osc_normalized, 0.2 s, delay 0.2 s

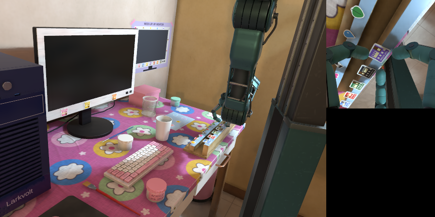R 50 -353 72, 0 0 -100, -94 34 0, 42, tips 0 -29 137, 25 15 137, -26 15 136. Base. Camera 188 798 548, 14 -92 -36, -98 -19 11

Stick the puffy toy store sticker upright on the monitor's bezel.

[-0.006, -0.003, -0.043, 0.000, 0.000, 0.000, 0.43, 0.000, 0.000, 0.000, 0.000, 0.000, 0.000, 0.000, 0.000, 0.000, 0.000, 0.000, 0.000]
